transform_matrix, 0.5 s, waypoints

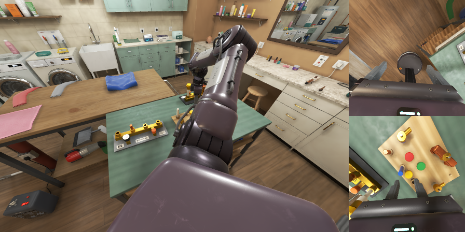R 164 -760 130, 0 1 -100, -20 98 1, 40. L 470 100 334, 0 0 -100, 0 -100 0, 110. Base. Head -70 44. Camera 81 -81 614, 24 -68 -69, -94 -34 0
right matrix: -0.979 -0.202 -0.002 0.164 -0.202 0.979 0.008 -0.760 0.000 0.008 -1.000 0.130; gripper: 0.040
left matrix: 1.000 0.000 -0.002 0.470 0.000 -1.000 0.001 0.100 -0.002 -0.001 -1.000 0.334; gripper: 0.110
base: 0.000 0.000 0.000
head: -1.228 0.761

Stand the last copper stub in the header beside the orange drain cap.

right matrix: -0.979 -0.202 -0.001 0.096 -0.202 0.979 0.002 -0.831 0.000 0.002 -1.000 0.101
left matrix: 1.000 0.000 -0.002 0.470 0.000 -1.000 0.000 0.100 -0.002 0.000 -1.000 0.334
